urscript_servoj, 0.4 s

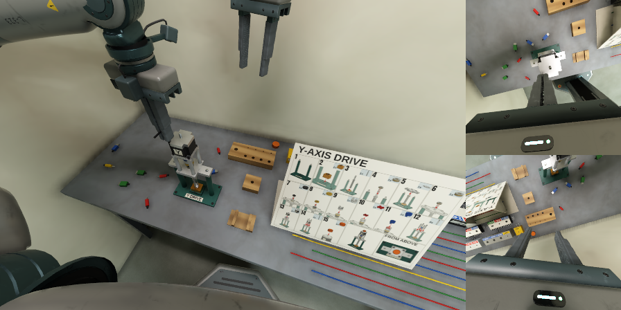R joints 131 3 -120 71 -42 83 89, 625 32 1188, -1 0 -100, 57 82 0, 60. L joints 113 51 -86 132 -65 96 -113, 418 225 1098, 0 0 -100, -28 -96 0, 3. Torso joints 676. Base. Head 9 50. Camera 131 13 1397, 63 10 -77, 15 -99 0
servoj([2.2894, 0.0449, -2.0922, 1.2313, -0.7308, 1.4570, 1.5459]) # right
rq_move(135) # right
servoj([1.9729, 0.8846, -1.5059, 2.2973, -1.1323, 1.6768, -1.9773]) # left
rq_move(249) # left
set_torso([0.676])
set_base([0.000, 0.000, 0.0000])
set_head([0.1513, 0.8721])

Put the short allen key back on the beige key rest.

servoj([1.9835, 0.8833, -1.5104, 2.2918, -1.1251, 1.6766, -1.8814]) # left
rq_move(254) # left
set_head([0.1513, 0.8697])
